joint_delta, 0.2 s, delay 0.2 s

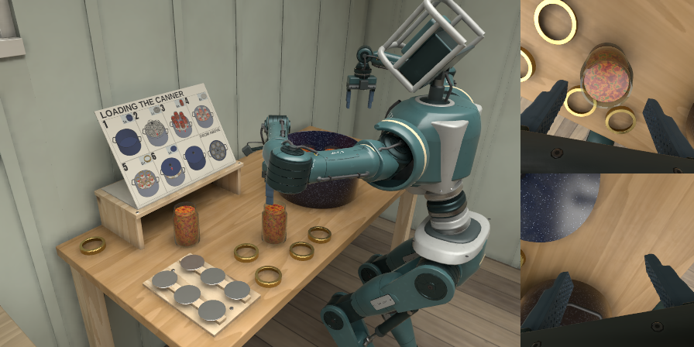R joints 116 69 -103 95 -79 101 -105, 439 -398 249, -1 0 -100, -75 -66 1, 80. L joints 123 74 -120 129 98 -87 71, 339 300 165, 0 1 -100, 33 -94 -1, 84. Torso joints 307. Base. Camera -298 1151 765, 56 -69 -45, -77 -64 1

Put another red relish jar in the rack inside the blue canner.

R501501501495497504495500 L496501498501494504500500 B500500500
